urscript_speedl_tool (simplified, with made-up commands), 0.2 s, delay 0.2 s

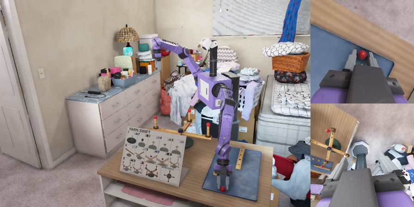R -1 432 2079, 0 100 0, -20 0 98, 94. L 328 941 1135, -8 90 -43, -98 -1 17, 35. Base. Camera 1770, -2 34 94, 100 6 0

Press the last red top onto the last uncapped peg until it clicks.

right: speedl(in_tool([0.000, 0.000, 0.000, 0.00, 0.00, 0.00]), a=5)
right: rq_move(0)
left: speedl(in_tool([0.000, 0.000, 0.000, 0.00, 0.00, 0.00]), a=5)
left: rq_move(160)
set_base([0.000, 0.000, 0.00])
